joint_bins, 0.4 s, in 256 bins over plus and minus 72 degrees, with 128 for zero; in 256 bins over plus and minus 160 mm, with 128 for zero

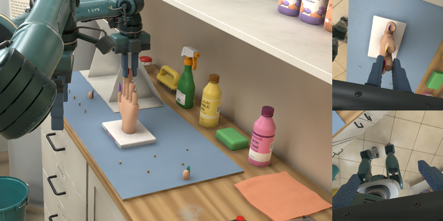R joints 133 45 -86 127 -45 97 -94, 253 -139 348, 0 0 -100, 0 -100 0, 110. L joints 86 75 -71 104 -88 105 -40, 417 399 218, 3 1 -100, 94 35 3, 18. Torso joints 449. Base. Camera 318 -960 735, 14 89 -42, 99 -12 7

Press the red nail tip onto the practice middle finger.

128 128 128 128 128 128 128 255 128 128 128 127 128 128 128 66 128 128 128 128
